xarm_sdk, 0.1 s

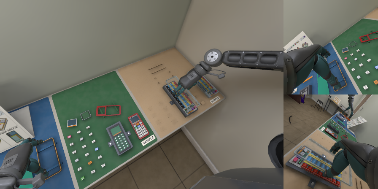R 356 -367 908, 1 1 -100, 3 100 1, 72, tips 15 4 124, 23 91 125, 7 91 125, -10 43 56. L 367 312 980, 0 0 -100, -100 0 0, 96, tips 15 12 123, 21 -106 124, 4 -106 125, -13 -107 122. Base. Camera 184 50 1499, 39 -30 -87, -51 -86 7
right.set_servo_cartesian([356.1, -367.0, 908.2, 179.5, 0.7, 178.5])
right.set_gripper_position(634)
right.move_thumb(15.3, 4.4, 124.5)
right.move_index(23.5, 90.9, 125.2)
right.move_middle(6.5, 91.2, 125.4)
right.move_ring(-9.9, 42.9, 55.8)
left.set_servo_cartesian([367.4, 311.7, 979.9, -179.9, 0.3, -90.0])
left.set_gripper_position(850)
left.move_thumb(15.0, 12.0, 123.1)
left.move_index(21.1, -105.6, 124.2)
left.move_middle(4.0, -106.2, 125.3)
left.move_ring(-12.6, -106.9, 121.5)
base.move(0.0, 0.0, 0.0)

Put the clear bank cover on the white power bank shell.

right.set_servo_cartesian([349.5, -372.7, 901.0, 179.3, 0.3, 179.1])
right.set_gripper_position(505)
right.move_thumb(15.7, 19.5, 124.0)
right.move_index(22.8, 83.5, 125.5)
right.move_middle(6.5, 83.0, 125.1)
right.move_ring(-9.8, 42.6, 56.1)
left.set_servo_cartesian([367.9, 312.3, 980.3, -179.9, 0.4, -90.0])
base.move(0.0, -0.2, 0.0)
